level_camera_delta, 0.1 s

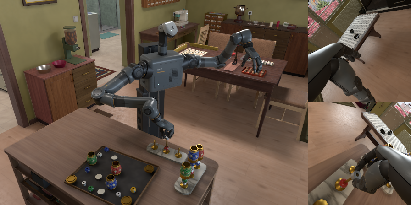R 92 884 1164, 1 100 0, 98 0 -21, 7, tips 17 31 123, 25 64 124, 6 45 64, -14 43 56. L 653 575 1534, 0 100 0, -49 0 87, 96, tips 17 13 122, 29 -106 123, 6 -107 125, -18 -107 121. Camera 1020, 1 49 87, 100 -2 0

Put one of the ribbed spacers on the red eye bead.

R500500500500500500493t503511497i499489496m500500500r500500500 L500500500
